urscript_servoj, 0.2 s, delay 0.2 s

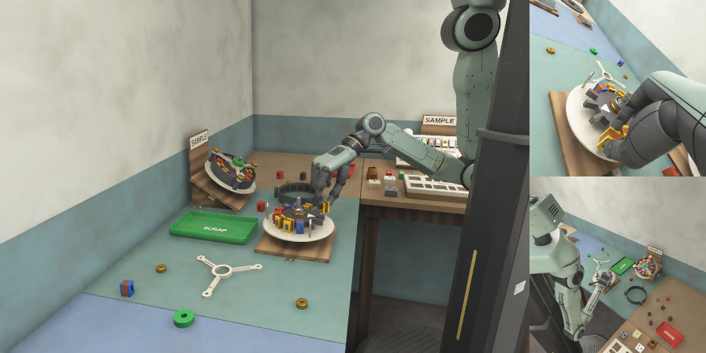R joints -54 -17 136 28 -77 -32, 199 363 108, 0 23 -97, -1 97 23, 8, tips 20 36 148, 21 73 150, 8 54 76, -14 52 67. Torso joints 654. Base. Camera -581 990 512, 83 -46 -32, -48 -87 0
servoj([-0.9409, -0.2914, 2.3782, 0.4883, -1.3408, -0.5611])
rq_move(237)
set_thumb([0.020, 0.036, 0.148])
set_index([0.021, 0.073, 0.150])
set_middle([0.008, 0.054, 0.076])
set_ring([-0.014, 0.052, 0.067])
set_torso([0.654])
set_base([0.000, 0.000, 0.0000])

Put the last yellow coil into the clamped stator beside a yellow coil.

servoj([-0.9414, -0.3042, 2.3541, 0.4917, -1.3062, -0.5781])
rq_move(255)
set_thumb([0.021, 0.045, 0.146])
set_index([0.022, 0.066, 0.148])
set_middle([0.008, 0.053, 0.077])
set_base([0.000, 0.000, 0.0002])
